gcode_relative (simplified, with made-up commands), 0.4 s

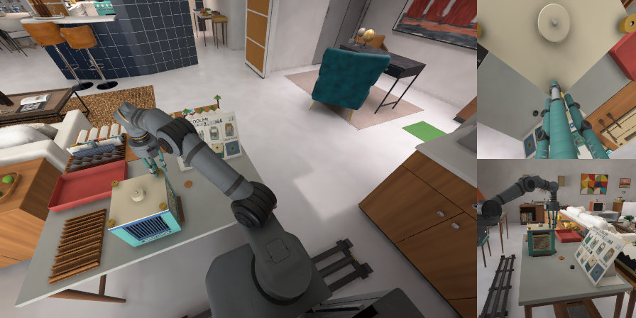R 616 297 243, 0 1 -100, 9 100 1, 36. Base. Camera 13 140 874, 62 -25 -74, -37 -93 0

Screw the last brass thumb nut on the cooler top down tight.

G91 G1 X0.0 Y0.0 Z0.0 A0.0 B0.1 C-17.6 S0.3
